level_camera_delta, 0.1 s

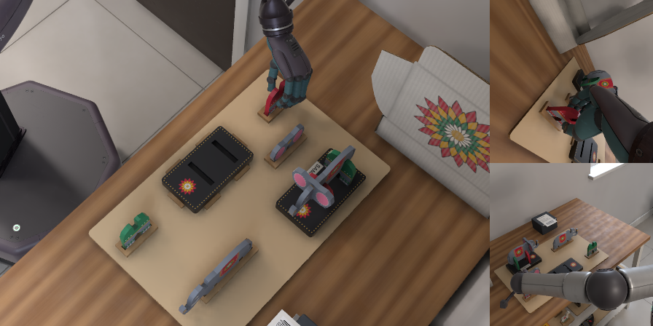R 138 1251 732, -28 91 -30, 76 2 -65, 24, tips 15 27 124, 21 66 125, 4 67 125, -12 67 122, -27 69 109. Camera 1318, 5 91 42, 100 -5 0

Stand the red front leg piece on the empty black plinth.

R500503500500500500499t500500499i500500500m500500500r500500500l500500500
